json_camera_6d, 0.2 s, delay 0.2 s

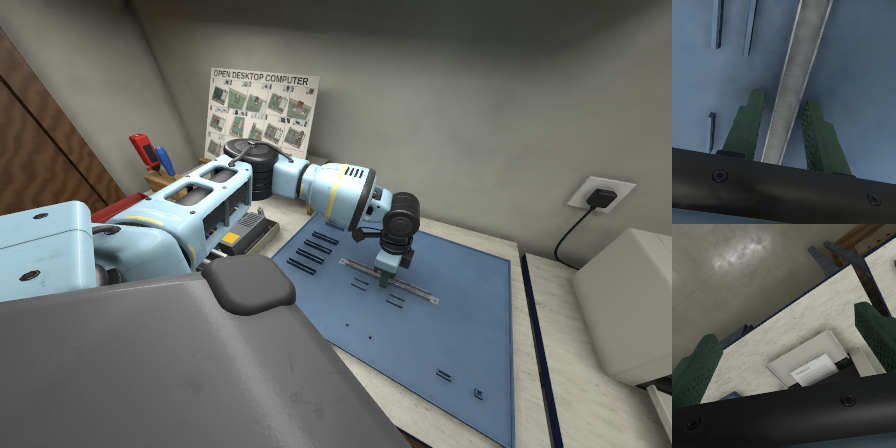R 402 233 -101, 0 75 66, -66 -50 56, 110. L 131 139 583, 0 75 66, 48 -58 66, 32. Base. Head 49 41. Camera 508, 0 -75 -66
{"right": {"position": [0.402, 0.233, -0.101], "rotation": [-0.752, 0.437, -0.493, -0.659, -0.497, 0.564], "gripper": 0.110}, "left": {"position": [0.131, 0.139, 0.583], "rotation": [-0.878, -0.313, 0.361, 0.478, -0.577, 0.662], "gripper": 0.032}, "base": [0.000, 0.000, 0.000], "head": [0.851, 0.721]}

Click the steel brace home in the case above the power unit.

{"right": {"position": [0.402, 0.233, -0.101], "rotation": [-0.752, 0.437, -0.493, -0.659, -0.497, 0.564], "gripper": 0.110}, "left": {"position": [0.131, 0.138, 0.582], "rotation": [-0.880, -0.311, 0.359, 0.475, -0.578, 0.664], "gripper": 0.000}, "base": [0.000, 0.000, 0.000], "head": [0.850, 0.721]}
